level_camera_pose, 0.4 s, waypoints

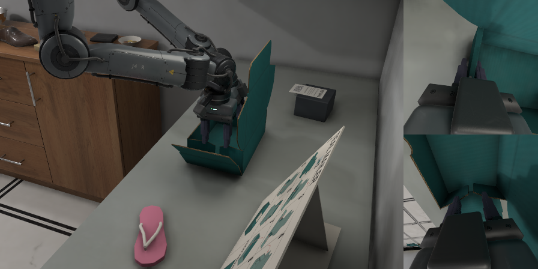R 42 582 924, 0 100 0, 94 0 -34, 50. L 145 633 1132, 45 88 -15, -35 2 -94, 20. Base. Camera 670, 0 52 85, 100 0 0
R511646481500600500594500466050 L536658533545588485465502406020 B500500500

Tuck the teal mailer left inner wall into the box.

R509648481500600500594500466050 L537657536544588483465500406017
